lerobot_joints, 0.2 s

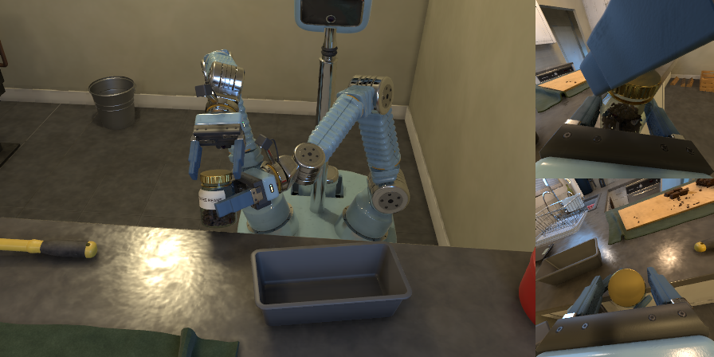R joints 7 -16 26 96 -29 42 -155, 491 -224 1034, 90 3 -44, -2 -99 -11, 76. L joints 93 -33 122 95 118 27 48, 514 -225 972, 60 -80 -7, -76 -54 -37, 73. Torso joints 254. Camera 1254 -51 1585, -80 -7 -59, -9 100 0
{"right_j1.pos": 7.3, "right_j2.pos": -16.2, "right_j3.pos": 25.6, "right_j4.pos": 96.0, "right_j5.pos": -29.5, "right_j6.pos": 42.1, "right_j7.pos": -155.1, "right_grip.pos": 81, "left_j1.pos": 93.2, "left_j2.pos": -33.3, "left_j3.pos": 122.1, "left_j4.pos": 94.7, "left_j5.pos": 117.7, "left_j6.pos": 27.0, "left_j7.pos": 47.8, "left_grip.pos": 77, "t1.pos": 254.1}

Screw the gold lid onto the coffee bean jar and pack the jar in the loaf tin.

{"right_j1.pos": 6.0, "right_j2.pos": -9.8, "right_j3.pos": 27.3, "right_j4.pos": 84.9, "right_j5.pos": -27.4, "right_j6.pos": 57.8, "right_j7.pos": -158.4, "right_grip.pos": 81, "left_j1.pos": 93.2, "left_j2.pos": -33.3, "left_j3.pos": 122.1, "left_j4.pos": 94.7, "left_j5.pos": 117.7, "left_j6.pos": 27.0, "left_j7.pos": 47.9, "left_grip.pos": 62, "t1.pos": 254.2}
